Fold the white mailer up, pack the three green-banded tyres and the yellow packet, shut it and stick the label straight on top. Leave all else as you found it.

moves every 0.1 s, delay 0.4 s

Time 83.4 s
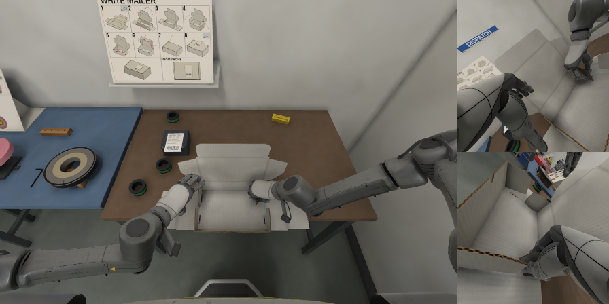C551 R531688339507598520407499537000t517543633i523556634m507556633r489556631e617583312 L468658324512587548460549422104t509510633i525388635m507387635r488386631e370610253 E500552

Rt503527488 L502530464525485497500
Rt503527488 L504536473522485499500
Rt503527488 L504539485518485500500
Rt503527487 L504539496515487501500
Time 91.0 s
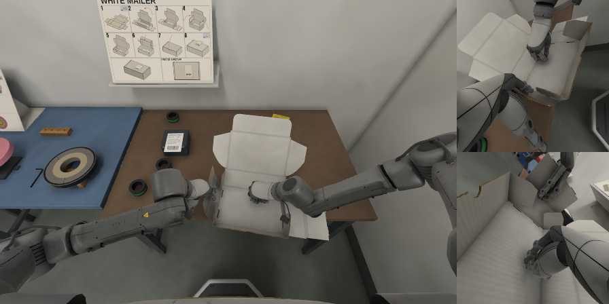C551 R531690339507598520407499537000t518545633i526551633m506551633r489552630e616584312 L476670322486598487433481428104t509511633i525388635m508383634r485390632e389622270 E500552

Rt502522489 Lm493527501r516485490
Rt502522489 Lm492527501r516485491
R501504499t501518491i493488495 L500499497500503501500r516486491
R502509498501500499500t502509495i494493497m501500500r500502500 L499499496499506501500
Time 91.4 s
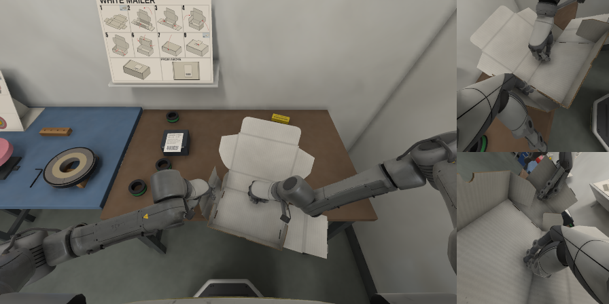C552 R530690338507598519407499537000t519550632i529553634m505551633r489550629e616584311 L475670322487598487435481426104t509510633i525388635m509387635r488384630e388623268 E500552

R503512498t500501499i496498500m501502502r500503501 L500499496499504501500r517488492
R504515499t499495501i498501501m501504503r500503501 L502498496500498501500m491528501
R504515501i500502501r500502501 L504496496501493501500r517489492
R505515501t500499499i501504501 L505493496501490501500m491529501r517491493
